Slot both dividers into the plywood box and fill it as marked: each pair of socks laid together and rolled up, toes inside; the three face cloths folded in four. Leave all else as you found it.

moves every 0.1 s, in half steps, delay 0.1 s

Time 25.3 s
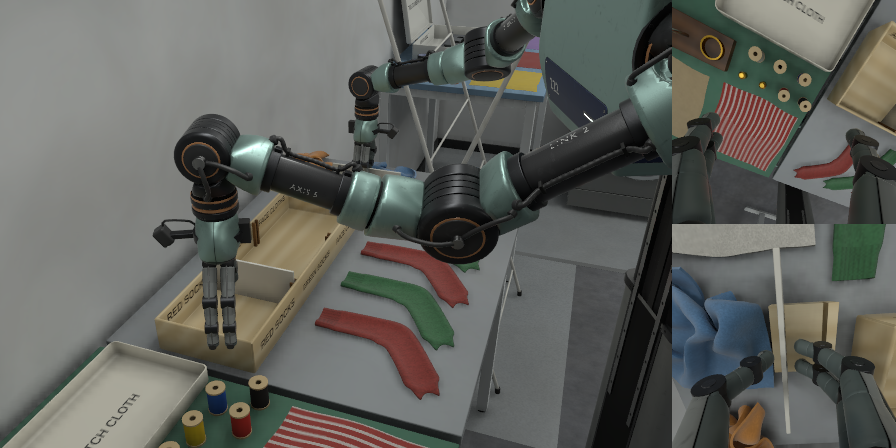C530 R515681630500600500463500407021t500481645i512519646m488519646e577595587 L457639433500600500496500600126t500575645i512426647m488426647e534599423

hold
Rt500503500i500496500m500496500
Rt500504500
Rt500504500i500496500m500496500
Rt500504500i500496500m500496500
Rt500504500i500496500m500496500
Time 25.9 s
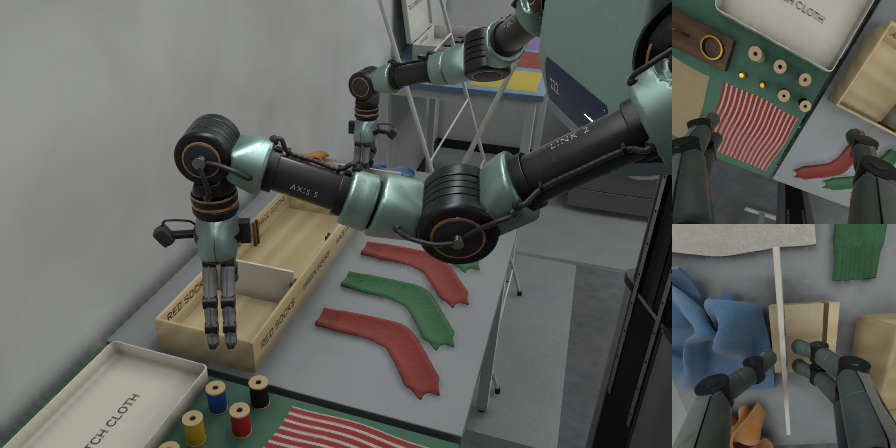C530 R515682630500600500463500407014t500484645i512515646m488515646e577595587 L457639433500600500496500600126t500575645i512426647m488426647e534599423

Rt500504500i500496500m500496500
Rt500504500i500496500m500495500
Rt500504500i500496500m500495500
Rt500504500i500495500m500495500
Rt500499500i500495500m500501500
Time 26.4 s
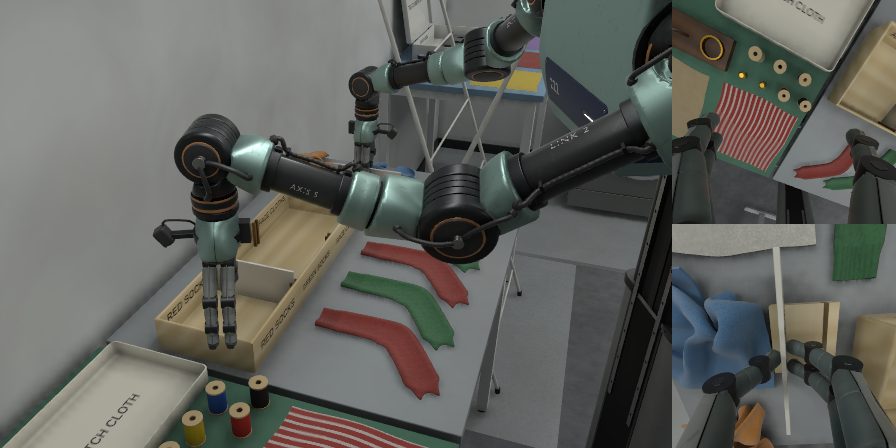C530 R515682630500600500463500407003t500490645i512510647m488510647e577595587 L457639433500600500496500600126t500575645i512426647m488426647e534599423

Rt500505498i500497498m500496498
Rt500514493i500491495m500489495
Rt500523488i500485492m500483492
Rt500523486i500483491m500482491
Rt500522487
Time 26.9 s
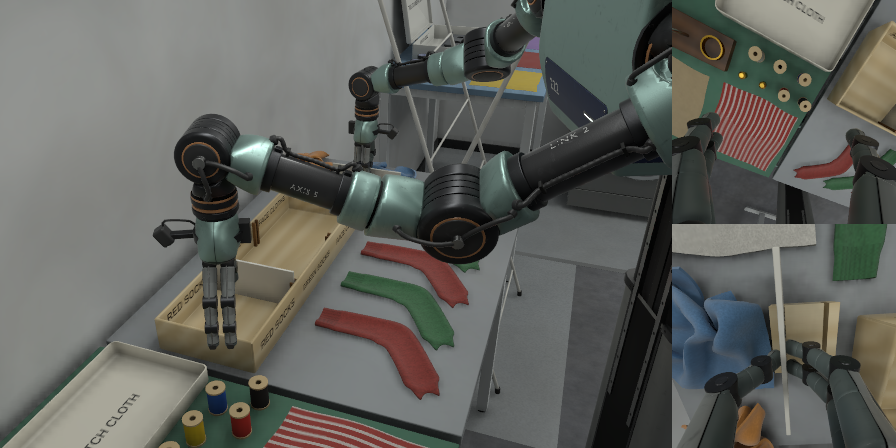C530 R515682630500600500463500407000t500492645i512508646m488508646e577595587 L457639433500600500496500600126t500575645i512426647m488426647e534599423

Rm500482491
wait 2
R503492497
R503488497
R503482497
R502476499
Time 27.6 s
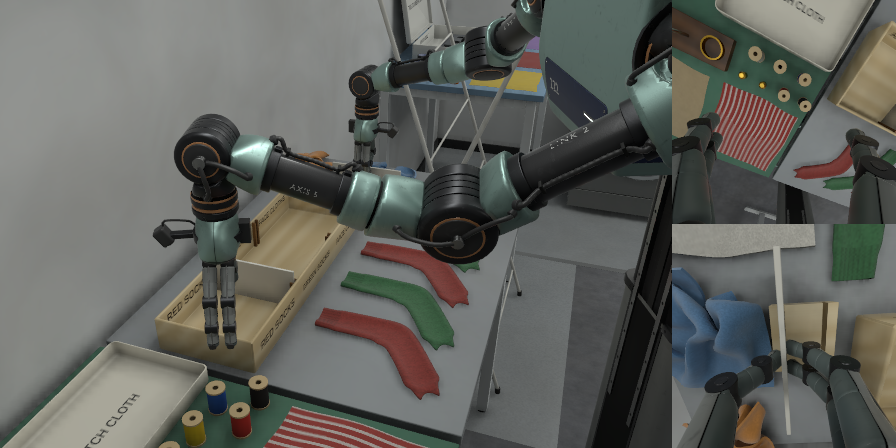C530 R515681630500600500463500407000t500492645i512508646m488508646e577594587 L457639433500600500496500600126t500575645i512426647m488426647e534599423

R502470499
R503468497
R505466496
R503464497
R502462496
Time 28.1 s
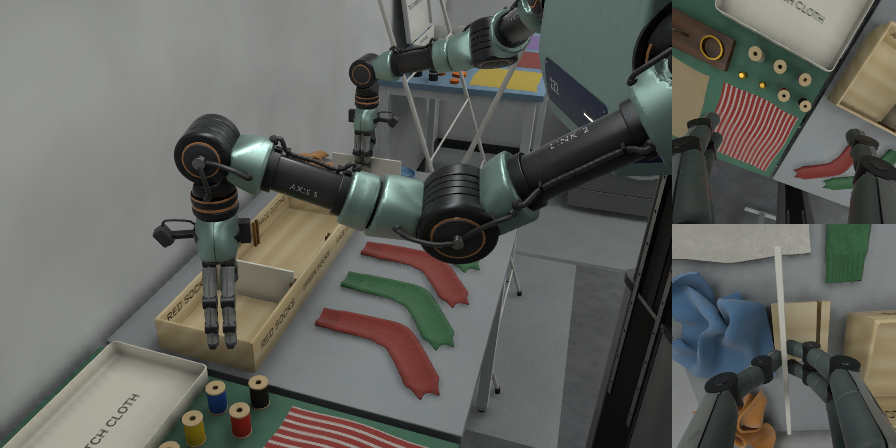C530 R515672630500600500463500407000t500492644i512508646m488508646e581588591 L457639433500600500496500600126t500575645i512426647m488426647e534599423

R501460494
R499456493
R496456493
R495462488
R494472484
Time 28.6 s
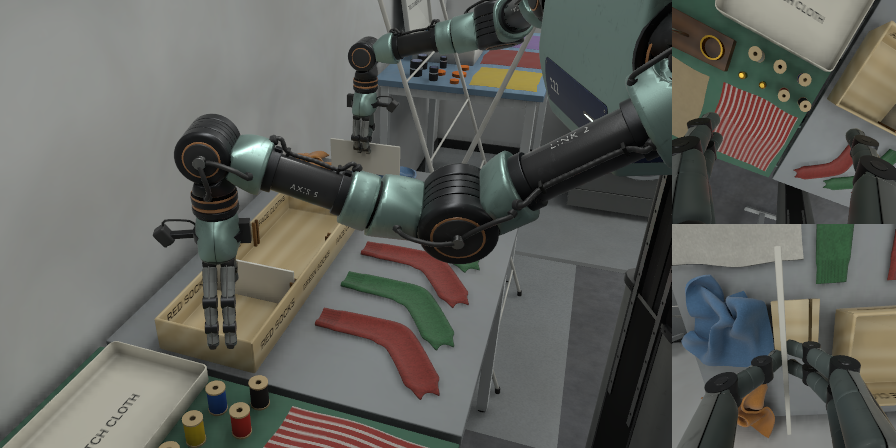C530 R514662628500600500463500407000t500492644i512508646m488508646e583580596 L457639433500600500496500600126t500575645i512426647m488426647e534599423

R488482476
R479488465
R466492450
R458494436498500501500
R450494424
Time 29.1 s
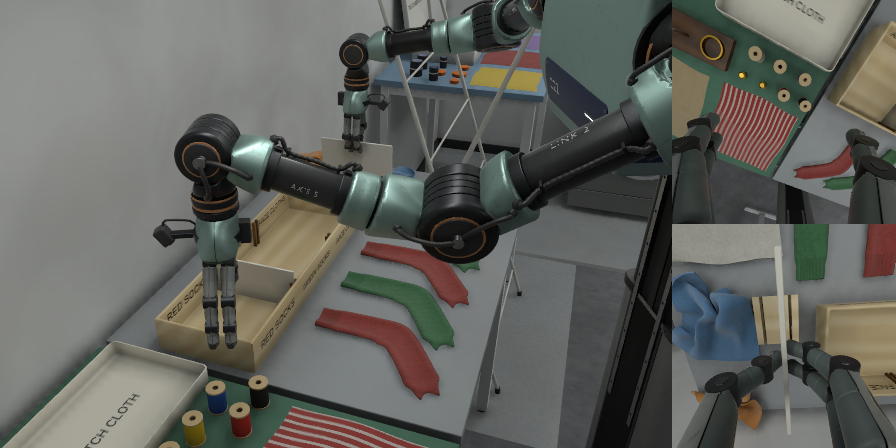C530 R506660618500600500463500407000t500492644i512508646m488508646e581585593 L457639433500600500496500600126t500575645i512426647m488426647e534599423

R443494415
R443494415498500501500
R444494417
R448496418498500501500
R454496426
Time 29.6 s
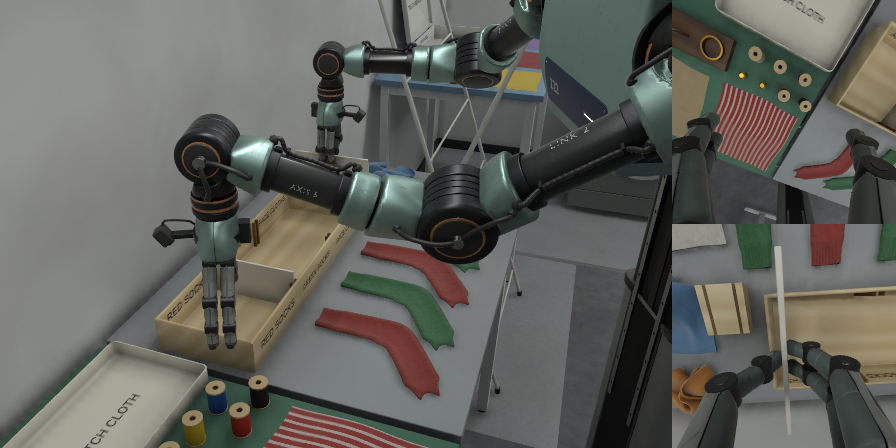C530 R490659596499600498463498407000t500492644i512508646m488508646e569600581 L457639433500600500496500600126t500575645i512426647m488426647e534599423

R459498432498498501500
R462498438
R464500441498500501500
R466500440
R467500442
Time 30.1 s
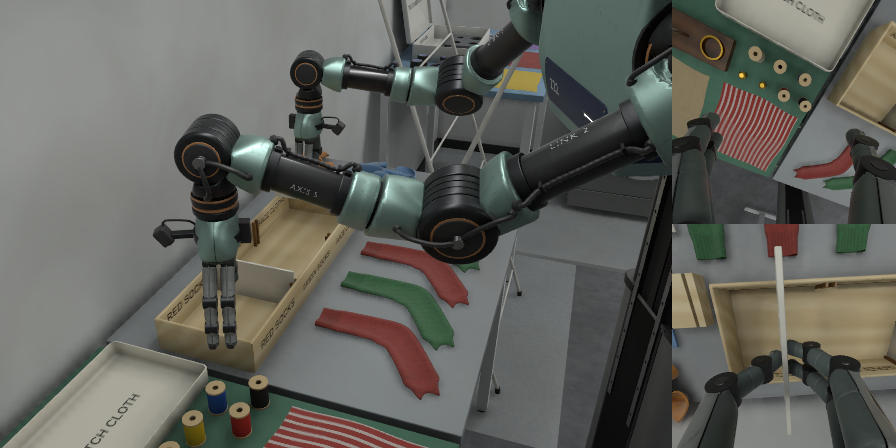C530 R479660579499600497464496407000t500492644i512508646m488508646e559607568 L457639433500600500496500600126t500575645i512426647m488426647e534599423

R468500446498500501500
R472502451
R477502457
R483502467
R490502475
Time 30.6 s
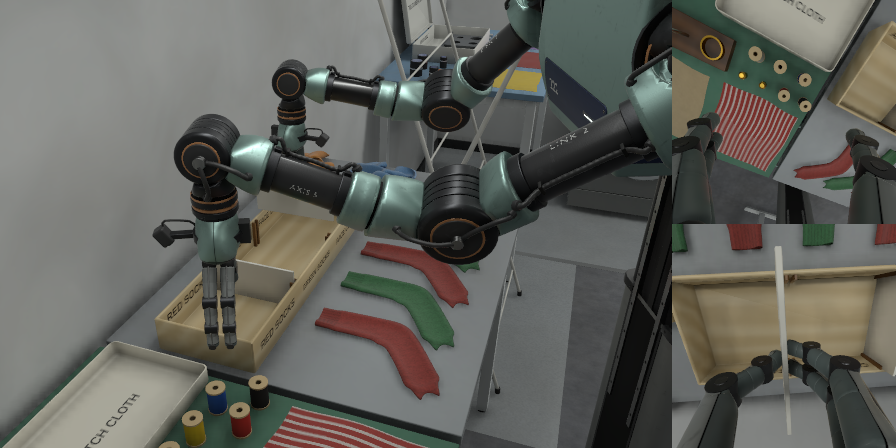C530 R472661567498600496464496407000t500492644i512508646m488508646e552610558 L457639433500600500496500600126t500575645i512426647m488426647e534599423

R496504483
R500504490
R501506494
R501508494
R501506494
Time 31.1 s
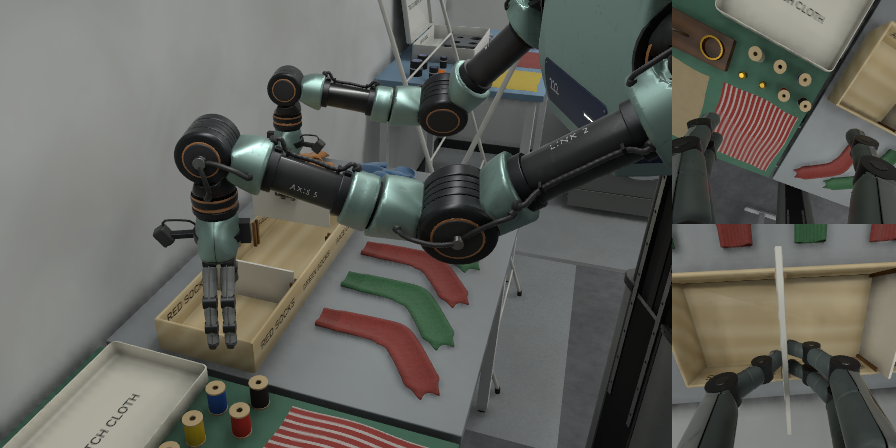C530 R470663565498600496464496407000t500492644i512508646m488508646e550611556 L457639433500600500496500600126t500575645i512426647m488426647e534599423

R502502496
R503500497
hold
hold
hold
R503498497498500501500
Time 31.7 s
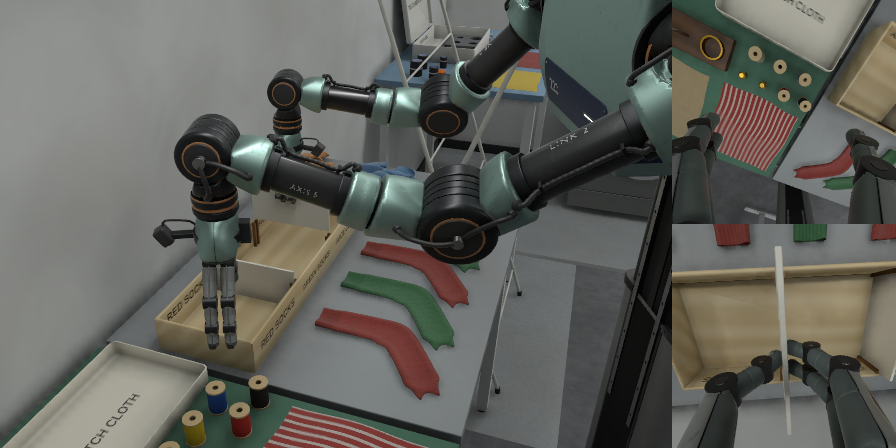C530 R470664564498600496464496407000t500492644i512508646m488508646e551611555 L457639433500600500496500600126t500575645i512426647m488426647e534599423

hold
R503502497
R500504497498500501500
R502506496
R502504499
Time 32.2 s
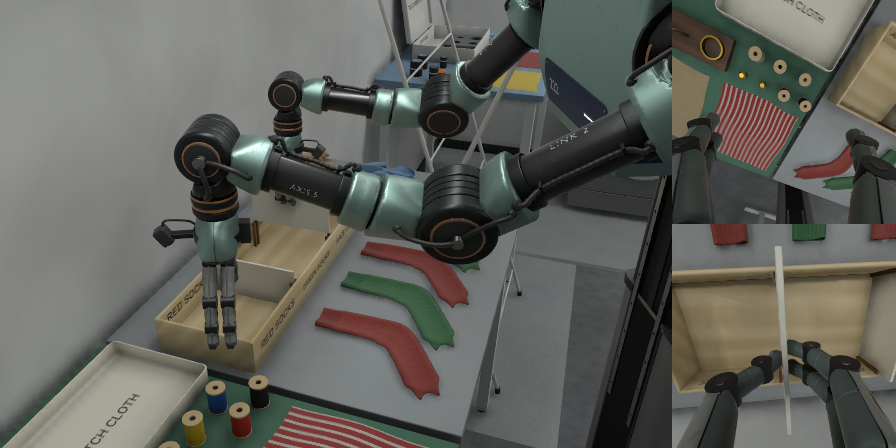C530 R470665564497600494464494407000t500492644i512508646m488508646e551612556 L457639433500600500496500600126t500575645i512426647m488426647e534599423

R503506497
R503508497
R503510497t500521489i500482492m500481491
R502510499
R502510499500500500500
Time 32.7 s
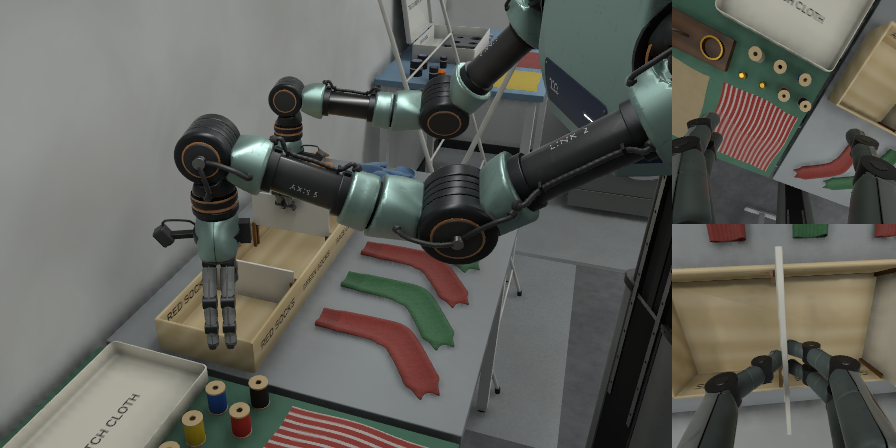C530 R470669564497600494464494407000t500492645i512508646m488508646e551612555 L457639433500600500496500600126t500575645i512426647m488426647e534599423

R503510497
R503510497
R503512497
R502516499
R502518499
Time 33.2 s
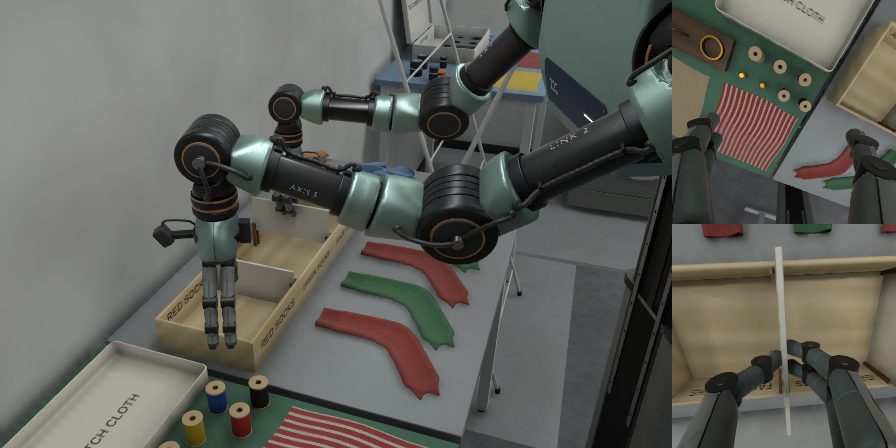C530 R470672564498600494464494407000t500492645i512508646m488508646e551612554 L457639433500600500496500600126t500575645i512426647m488426647e534599423

R503516497
R503516497
R504518499
R502514499
R502514499
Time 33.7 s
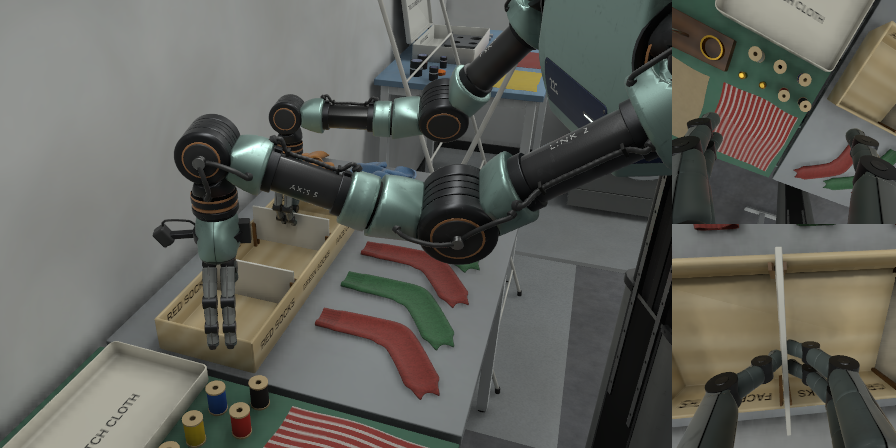C530 R470678564498600494464494407000t500492645i512508646m488508646e550613553 L457639433500600500496500600126t500575645i512426647m488426647e534599423

R503510497
R503510497
R503508497
R502508499
R502506499
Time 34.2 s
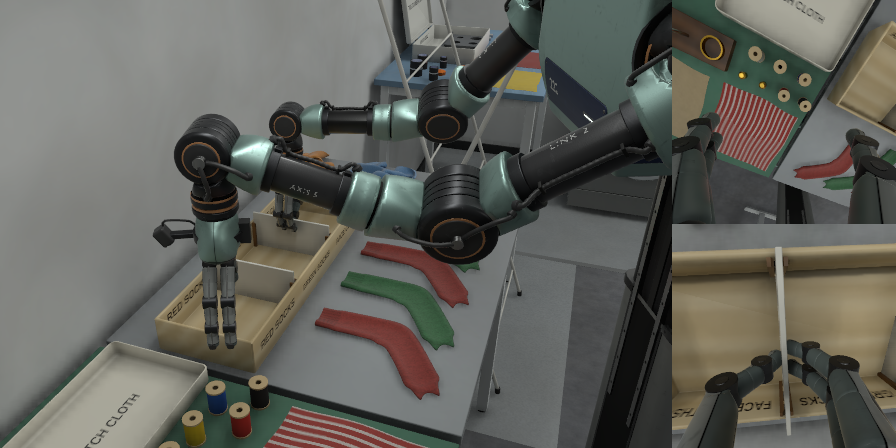C530 R470682564498600494464494407000t500492645i512508646m488508646e549613551 L457639433500600500496500600126t500575645i512426647m488426647e534599423

R503504497
hold
R504506499
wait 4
Rt500511495i500491496m500491496
R503504497t500499500i500499500m500499500
Rt500499500i500501500m500501500
Rt500498500i500503500m500503500
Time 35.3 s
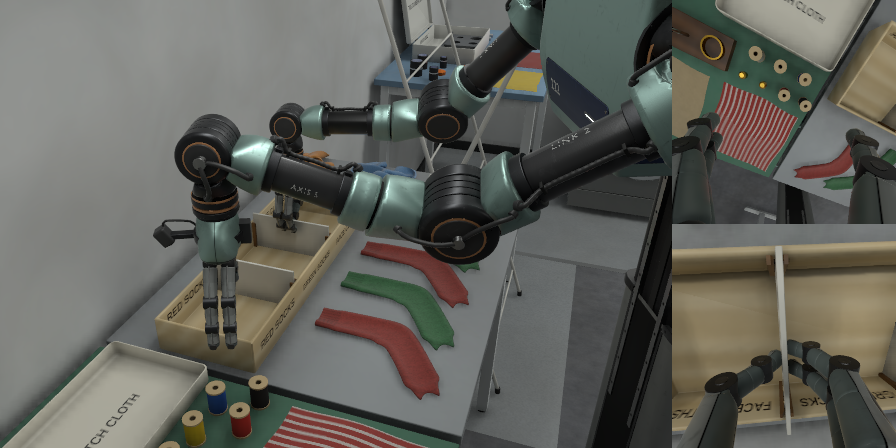C530 R470682564497600494464494407001t500490645i512508647m488509647e549613551 L457639433500600500496500600126t500575645i512426647m488426647e534599423

Rt500499500
hold
hold
hold
Rt500495500i500504500m500504500
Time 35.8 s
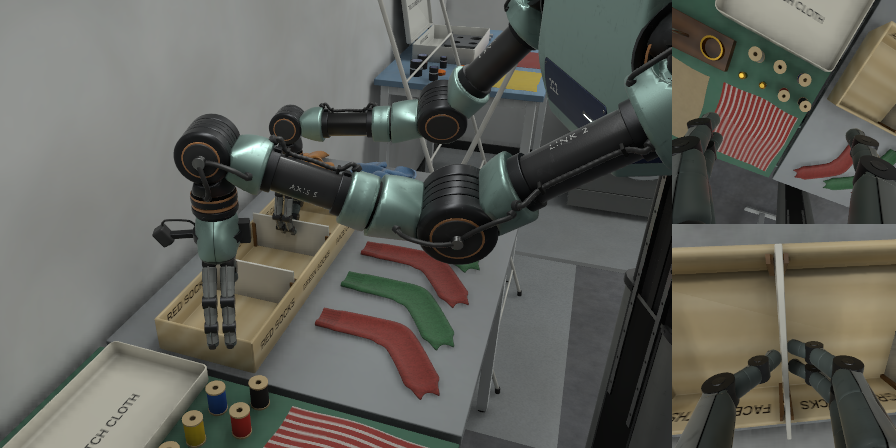C530 R470683564497600494464494407006t500489645i512511647m488511646e549613551 L457639433500600500496500600126t500575645i512426647m488426647e534599423

R503494500i500505500
Rt500493500i500507500m500507500
R502494499t500495500
R503490497t500494500i500506500m500507500
R503482497502500499500
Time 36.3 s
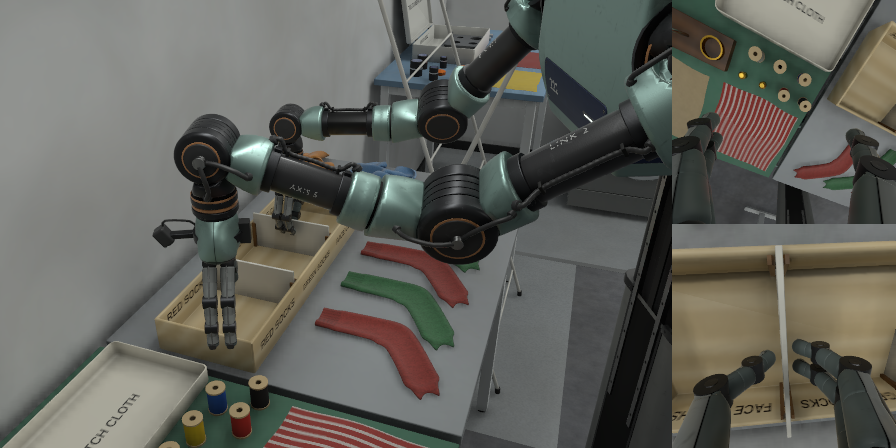C530 R470682564498600494464494407020t500481645i512518646m488518646e549613552 L457639433500600500496500600126t500575645i512426647m488426647e534599423

R503472497504500499500t500494500i500506500m500506500
R503462497504500499500
R504458499504500499500t500495500i500505500m500505500
R504458499506500498500
R504462499t500497500i500503500m500503500
